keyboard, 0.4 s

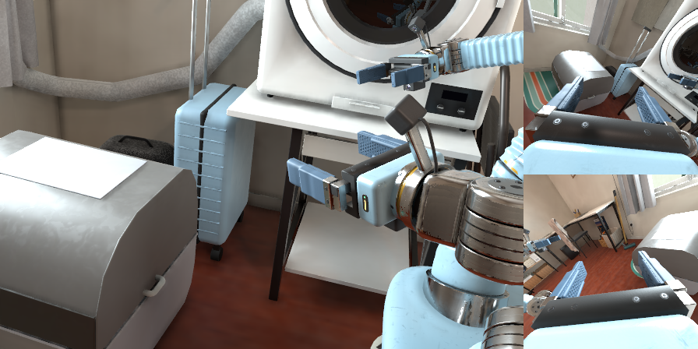R 270 274 1021, -84 16 -52, -47 25 84, 94. L 110 245 540, -51 16 85, 83 -19 53, 94. Camera 1054, 5 45 89, 99 -10 0

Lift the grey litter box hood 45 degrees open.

R> a8 f9 s4 i2 x48
